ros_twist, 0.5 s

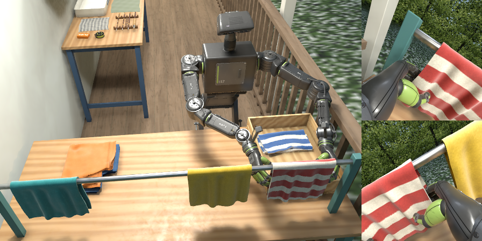R 769 81 1043, 53 77 -37, 84 -53 10, 35, tips 15 22 125, 21 72 126, 4 72 126, -12 73 121, -28 74 109. L 767 264 1039, 57 -75 -32, -81 -58 -9, 35, tips 15 -22 124, 21 -72 125, 4 -72 125, -12 -72 121, -28 -74 109. Base. Camera 1601 -330 2119, -75 2 -66, 6 100 -3

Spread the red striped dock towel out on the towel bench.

right_twist: {linear: {x: 0.000, y: 0.011, z: 0.001}, angular: {x: -0.01, y: 0.01, z: 0.03}}
right_gripper: {position: 0.035}
right_thumb: {thumb_x: 0.000, thumb_y: 0.000, thumb_z: 0.000}
right_index: {index_x: 0.000, index_y: 0.000, index_z: 0.000}
right_middle: {middle_x: 0.000, middle_y: 0.000, middle_z: 0.000}
right_ring: {ring_x: 0.000, ring_y: 0.000, ring_z: 0.000}
right_little: {little_x: 0.000, little_y: 0.000, little_z: 0.000}
left_twist: {linear: {x: 0.001, y: -0.005, z: 0.004}, angular: {x: 0.05, y: 0.02, z: -0.09}}
left_gripper: {position: 0.035}
left_thumb: {thumb_x: 0.000, thumb_y: 0.000, thumb_z: 0.000}
left_index: {index_x: 0.000, index_y: 0.000, index_z: 0.000}
left_middle: {middle_x: 0.000, middle_y: 0.000, middle_z: 0.000}
left_ring: {ring_x: 0.000, ring_y: 0.000, ring_z: 0.000}
left_little: {little_x: 0.000, little_y: 0.000, little_z: 0.000}
cmd_vel: {linear: {x: 0.000, y: 0.000}, angular: {z: 0.000}}
